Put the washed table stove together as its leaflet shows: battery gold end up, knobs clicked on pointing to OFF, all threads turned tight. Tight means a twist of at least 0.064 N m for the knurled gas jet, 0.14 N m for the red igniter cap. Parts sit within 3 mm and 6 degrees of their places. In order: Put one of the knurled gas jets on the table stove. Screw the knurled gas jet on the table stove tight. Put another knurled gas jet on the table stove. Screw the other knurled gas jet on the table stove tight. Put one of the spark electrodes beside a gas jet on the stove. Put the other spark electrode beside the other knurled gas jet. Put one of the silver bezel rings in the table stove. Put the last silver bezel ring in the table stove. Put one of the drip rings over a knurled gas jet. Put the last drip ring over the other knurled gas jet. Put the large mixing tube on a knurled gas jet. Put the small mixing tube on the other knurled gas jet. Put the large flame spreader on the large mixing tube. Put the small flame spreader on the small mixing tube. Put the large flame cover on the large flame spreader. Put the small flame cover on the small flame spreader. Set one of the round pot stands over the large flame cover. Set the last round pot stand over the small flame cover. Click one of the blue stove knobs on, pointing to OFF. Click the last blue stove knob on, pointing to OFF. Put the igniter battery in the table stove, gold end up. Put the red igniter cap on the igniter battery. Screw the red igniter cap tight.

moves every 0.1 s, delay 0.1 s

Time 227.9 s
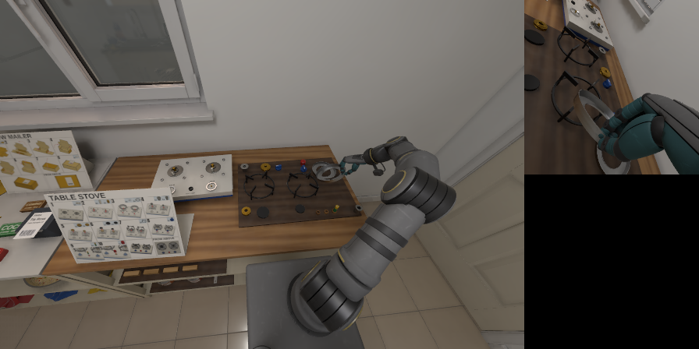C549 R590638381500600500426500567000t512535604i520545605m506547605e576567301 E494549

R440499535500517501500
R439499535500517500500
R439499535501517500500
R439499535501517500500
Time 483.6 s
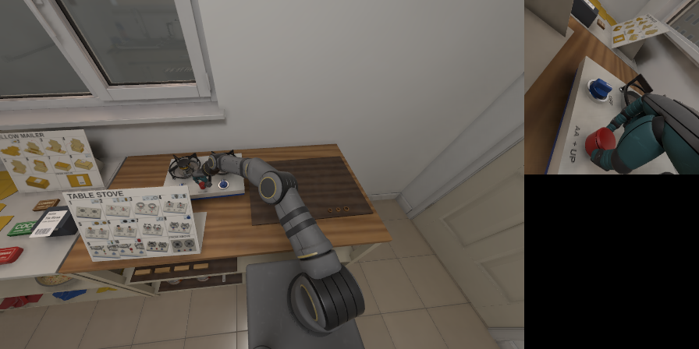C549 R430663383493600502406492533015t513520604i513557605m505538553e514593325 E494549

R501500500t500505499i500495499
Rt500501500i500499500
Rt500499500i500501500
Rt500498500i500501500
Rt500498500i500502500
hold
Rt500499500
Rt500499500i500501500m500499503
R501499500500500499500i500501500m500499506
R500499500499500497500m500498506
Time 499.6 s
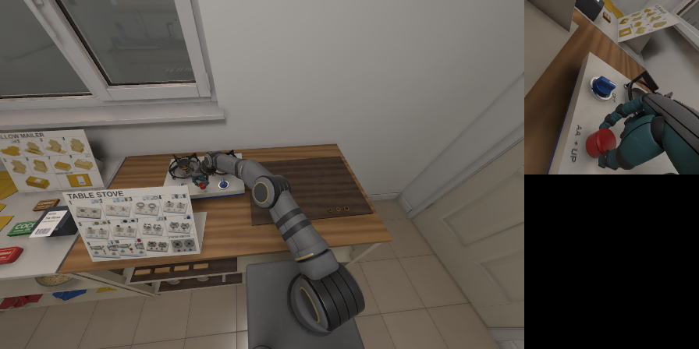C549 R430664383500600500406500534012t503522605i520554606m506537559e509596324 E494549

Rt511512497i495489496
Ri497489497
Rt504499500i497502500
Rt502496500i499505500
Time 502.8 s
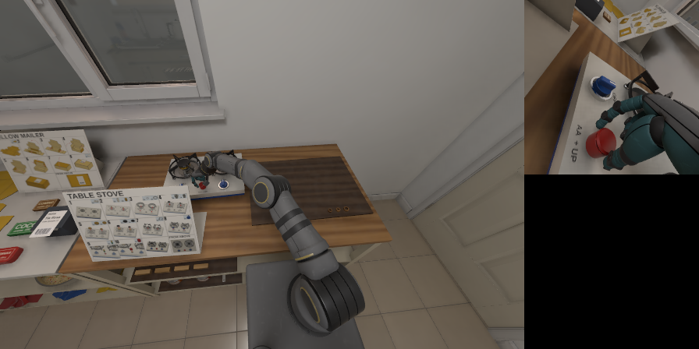C549 R430664383500600500406500534009t496524604i528553605m506537559e509596324 E494549

R501499500t511508500i494491498
Ri493492497
Rt511506499
Rt511507498i493492496
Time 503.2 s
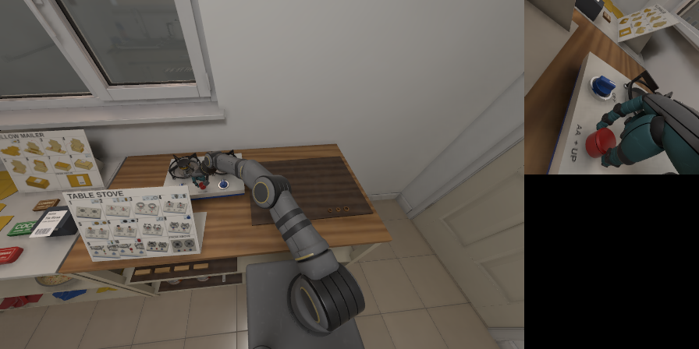C549 R430664383500600500406500534007t500525605i525552606m506537559e509596324 E494549

Rt512508498i493491496
Rt512509497i493491496
Rt512511497i494490496
Ri495489497
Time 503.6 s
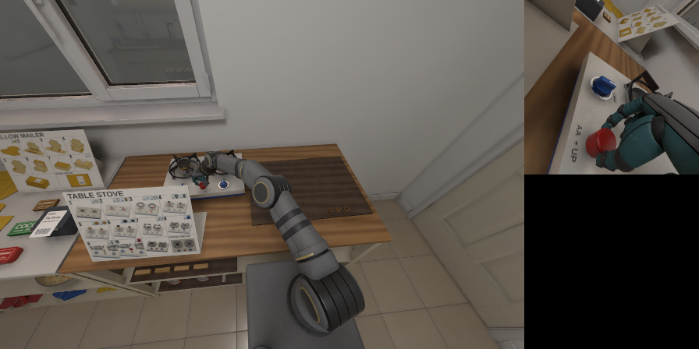C549 R430664383500600500406500533013t506521605i518555605m506537559e509596324 E494549

Rt508513497i497489497
Rt503499500i498502500
Rt501496500i499505500
Rt500496500i501505500
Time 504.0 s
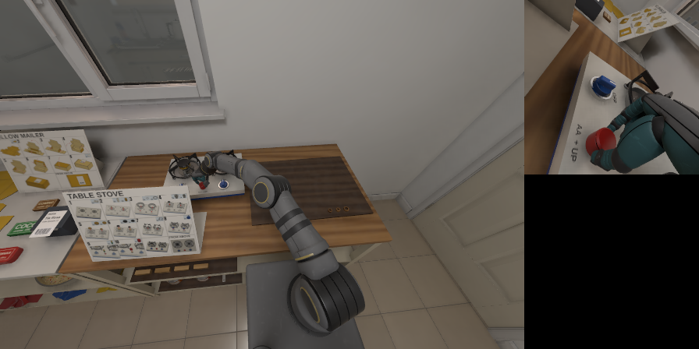C549 R430664383500600500406500534017t512519605i513558605m506537559e509596324 E494549

Rt494498500i505502500
Rt488502500i512498500
Rt485506500i515494500
Rt488508499i511492499
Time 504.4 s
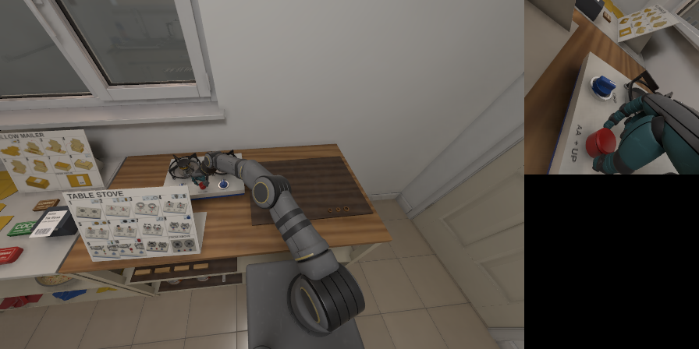C549 R430664383500600500406500534020t504517605i521560606m506537559e509596324 E494549

Rt496509499i504491499
Rt504512500i496489498
Rt509513499i493488497
Rt511508500
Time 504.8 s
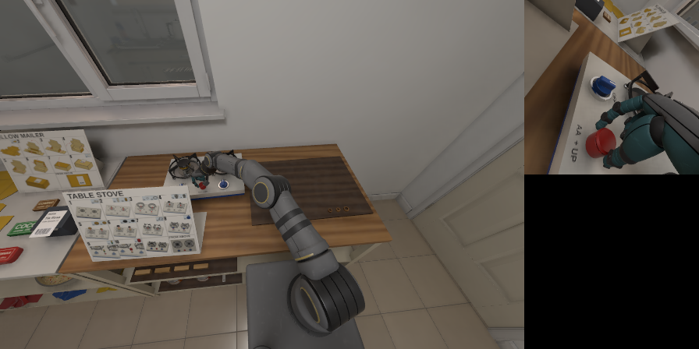C549 R430664383500600500406500534006t497525605i527551605m506537559e509596324 E494549

hold
Rt511507499i494492497
Rt511507499i493492497
Rt512508498i492492496
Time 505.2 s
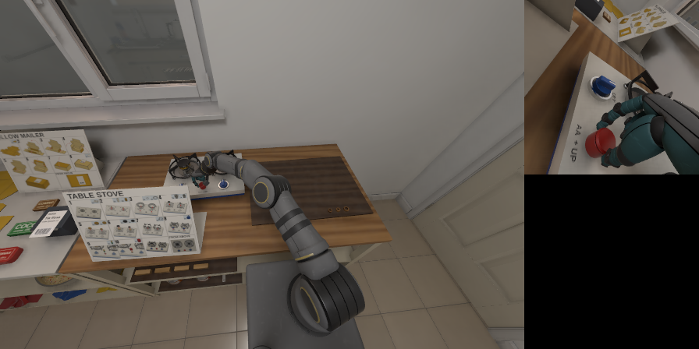C549 R430664383500600500406500534007t500525605i525552605m506537559e509596324 E494549

Rt512508497i492491496
Rt512510497i493491496
Rt511511497i494490497
Rt510513497
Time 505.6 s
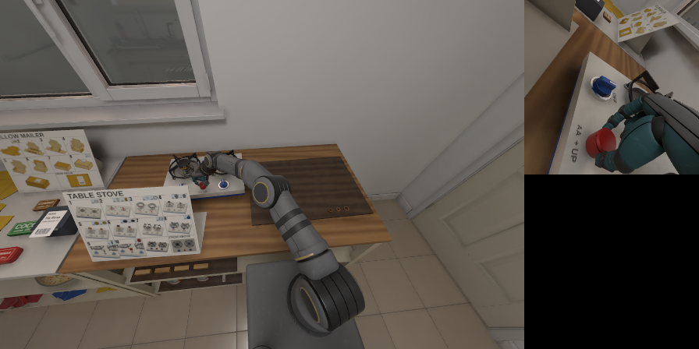C549 R430664383500600500406500533014t507520605i516556605m506537559e509596324 E494549

Rt504500500i497501500
Rt502497500i499504500
Rt501495500i500505500
Rt497497500i503503500
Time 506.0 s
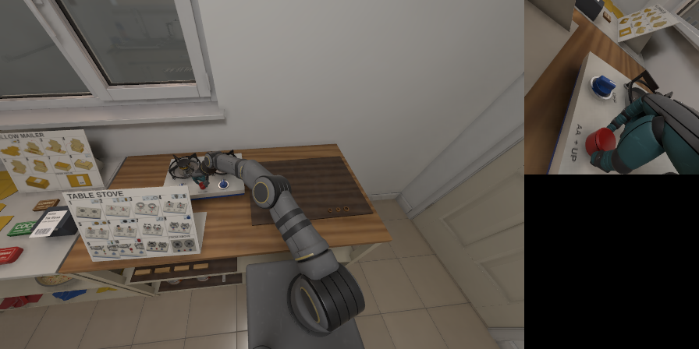C549 R430664383500600500406500534018t512518605i512559605m506537559e509596324 E494549

Rt490500500i509500500
Rt485505500i514495500
Rt486508499i514493500
Rt492509499i507492499
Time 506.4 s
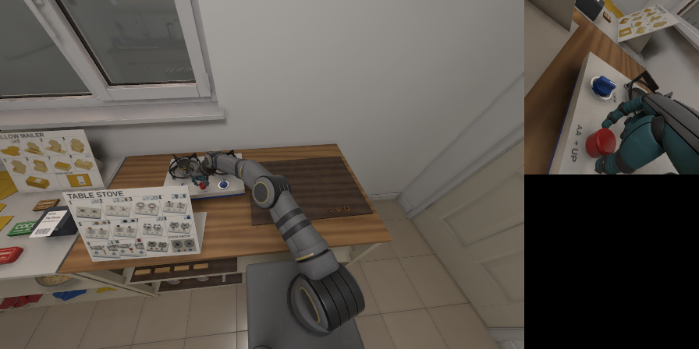C549 R430664383500600500406500534018t501517605i524559606m506537559e509596324 E494549

Rt501511500i499490499
Rt508512500i493488497
Rt510512499i493488497
Rt511507500i494491497
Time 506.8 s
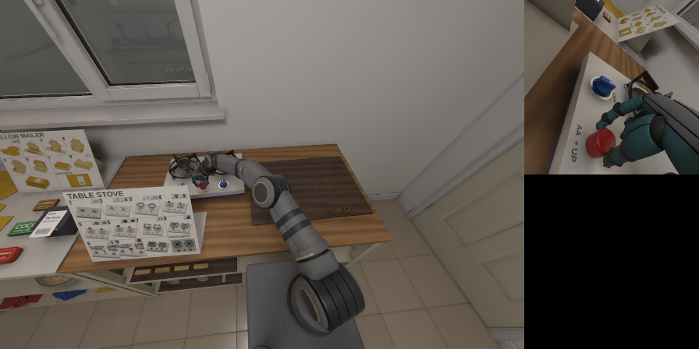C549 R430664383500600500406500534006t497526605i527551605m506537559e509596324 E494549

hold
Rt512506499i494491496
Rt512507498i493491496
Rt512508498i492491496
